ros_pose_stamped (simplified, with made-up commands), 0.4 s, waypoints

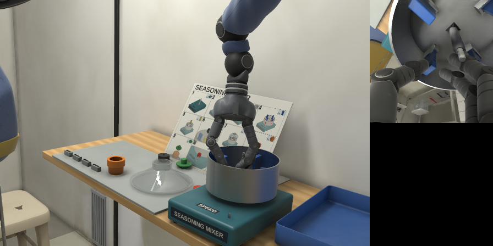R 628 -405 164, -32 -9 -94, 40 -92 -4, 26, tips 0 -16 176, 15 39 178, -15 26 178. Base. Camera -327 -744 523, 87 43 -25, 46 -89 5
pose: {position: {x: 0.6277, y: -0.4053, z: 0.1641}, orientation: {x: 0.964, y: 0.205, z: -0.168, w: 0.012}}
gripper: {position: 0.0260}
thumb: {thumb_x: 0.0000, thumb_y: -0.0160, thumb_z: 0.1763}
index: {index_x: 0.0152, index_y: 0.0389, index_z: 0.1784}
middle: {middle_x: -0.0152, middle_y: 0.0261, middle_z: 0.1781}
base: {forward: 0.0000, left: 0.0000, turn_left: 0.000}

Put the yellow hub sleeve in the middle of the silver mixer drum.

pose: {position: {x: 0.6270, y: -0.4053, z: 0.1793}, orientation: {x: 0.964, y: 0.205, z: -0.168, w: 0.012}}
gripper: {position: 0.0264}
thumb: {thumb_x: 0.0000, thumb_y: -0.0163, thumb_z: 0.1763}
index: {index_x: 0.0152, index_y: 0.0390, index_z: 0.1784}
middle: {middle_x: -0.0152, middle_y: 0.0256, middle_z: 0.1781}
